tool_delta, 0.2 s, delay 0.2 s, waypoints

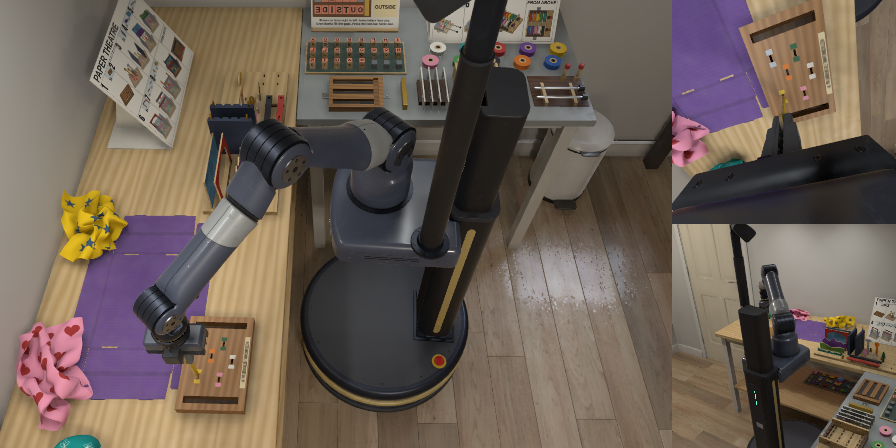R -307 1145 439, 0 100 0, 100 0 -3, 3. Base. Camera 1293, 0 83 56, 100 0 0

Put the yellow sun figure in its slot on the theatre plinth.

R502500512500501499497 B500500500
